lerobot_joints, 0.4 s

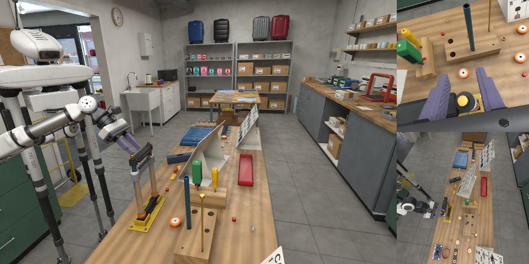R joints 57 92 -65 121 -102 75 37, 758 89 365, 62 34 -71, 49 -87 1, 36. Torso joints 681. Base. Camera 1414 -251 685, -65 68 -35, 73 68 -3
{"j1.pos": 56.9, "j2.pos": 92.2, "j3.pos": -64.7, "j4.pos": 121.4, "j5.pos": -101.7, "j6.pos": 74.5, "j7.pos": 37.3, "grip.pos": 32, "t1.pos": 681.4, "forward.pos": 0.0, "left.pos": 0.0, "turn_left.pos": 0.0}

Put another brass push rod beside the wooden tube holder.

{"j1.pos": 60.1, "j2.pos": 89.5, "j3.pos": -66.8, "j4.pos": 127.4, "j5.pos": -104.1, "j6.pos": 73.6, "j7.pos": 39.1, "grip.pos": 32, "t1.pos": 681.4, "forward.pos": -0.3, "left.pos": 0.1, "turn_left.pos": 0.0}
